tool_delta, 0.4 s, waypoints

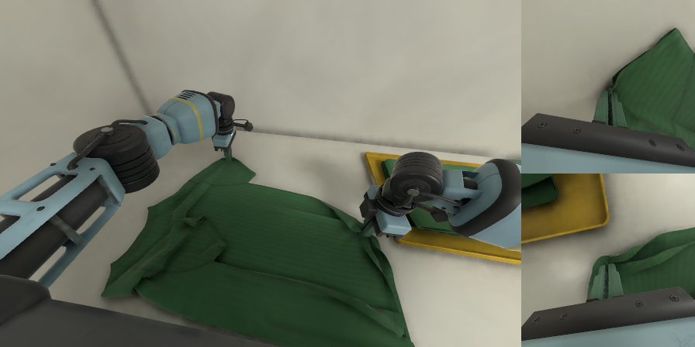R 282 438 216, 0 100 0, -15 0 -99, 4. L -123 441 517, 0 100 1, -15 1 -99, 4. Base. Head 9 46. Camera 457, 0 72 70, 100 0 0

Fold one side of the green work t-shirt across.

R501501497500500500497 L500502485503500500501 B500500500
